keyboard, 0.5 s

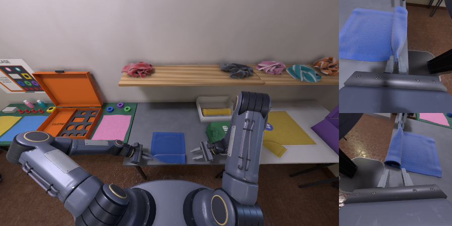R 154 721 286, -78 62 -1, -18 -21 96, 33. L -132 752 283, 76 65 0, 1 0 -100, 10. Base. Head 0 48. Camera 773, 0 74 67, 100 0 0

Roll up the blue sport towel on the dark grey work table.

R> d4 r13 w1 i33 q27 z8 L> x5
